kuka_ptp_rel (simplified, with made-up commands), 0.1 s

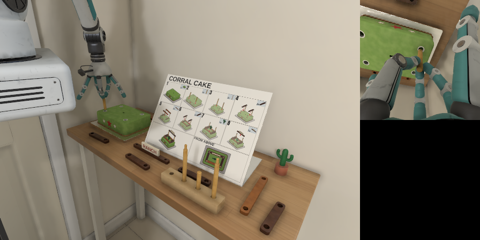R joints -60 48 93 -2 39 -6, 355 493 972, 2 -2 -100, 38 92 -1, 8, tips 0 -12 146, 97 -31 142, 7 10 147, -7 9 147, -94 -31 143. Torso joints 841. Base. Camera 118 -485 1257, 52 76 -39, 83 -55 3

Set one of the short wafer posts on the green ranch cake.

PTP_REL {A1 0.05, A2 0.32, A3 0.09, A4 -0.02, A5 -0.41, A6 -0.02}
GRIP(0.0)
